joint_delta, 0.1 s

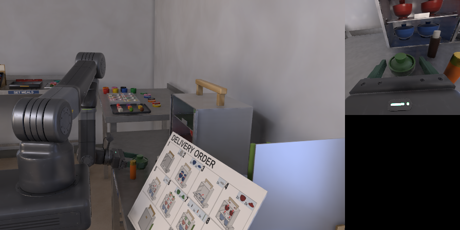R joints -71 82 105 -110 80 7, 381 376 792, 98 0 -21, 0 -100 0, 92. Torso joints 508. Base. Camera 169 -844 1306, 27 93 -24, 96 -27 3

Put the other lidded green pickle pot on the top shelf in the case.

R498499500502499499460 B500500500
